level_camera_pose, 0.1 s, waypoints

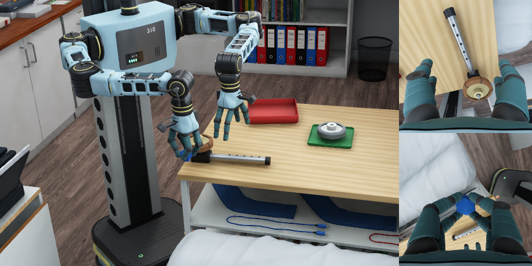R -90 842 1533, 0 100 0, -66 0 75, 8, tips 19 -11 130, 19 13 130, -19 13 130, -19 -12 130. L 56 853 1709, 1 100 0, -58 0 -82, 112, tips 19 66 131, 19 -66 132, -19 -66 131, -19 66 131. Base. Camera 1769, -3 45 89, 100 6 0
R478711633500600500434500575008t500500500i500500500m500500500r500500500 L514713677501600500442500418112t500500500i500500500m500500500r500500500 B500500500

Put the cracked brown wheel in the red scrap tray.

R478711634500600500433500574000t499510496i502483491m502482492r502517491 L499713681500600500432500427112t500499500 B500500499
